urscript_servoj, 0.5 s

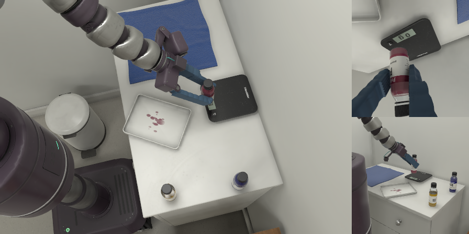R joints -12 17 -28 29 63 -6 23, 642 94 127, 68 -26 -68, 37 93 2, 39. Torso joints 444. Camera 500 -338 1041, 2 37 -93, 97 -22 -7
servoj([-0.2073, 0.2992, -0.4869, 0.5057, 1.0912, -0.1020, 0.4008])
rq_move(170)
set_torso([0.444])

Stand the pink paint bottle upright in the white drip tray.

servoj([-0.5368, 0.3189, -0.3937, 0.5830, 1.3287, -0.1275, 0.5279])
rq_move(191)
